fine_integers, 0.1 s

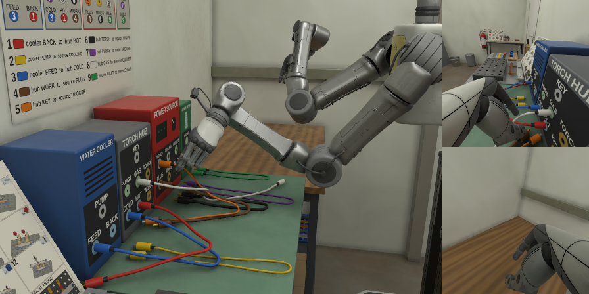R 505 -442 293, 37 21 -91, 43 -90 -3, 18, tips 15 27 134, 16 75 136, 7 47 80, -11 43 71. L 681 403 163, 57 15 -80, 28 -96 1, 10, tips 15 -32 134, 16 -69 135, 7 -47 80, -11 -43 72. Base. Camera 330 1410 507, 23 -94 -27, -97 -23 0
50454,-44211,29267,-28784,-6484,-6267,1756,1478,2736,13377,1643,7537,13551,674,4687,8033,-1051,4328,7126,68132,40315,16336,-28846,-4164,-9537,1025,1546,-3175,13412,1626,-6915,13532,710,-4724,8042,-1061,-4310,7155,0,0,0

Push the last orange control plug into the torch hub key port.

50449,-44207,29260,-28790,-6487,-6265,1751,1464,2748,13376,1604,7553,13594,667,4695,7997,-1052,4331,7111,71194,39572,13204,-28023,-5916,-9882,1050,1517,-3208,13421,1588,-6974,13538,705,-4712,8039,-1063,-4310,7165,4,-11,-1
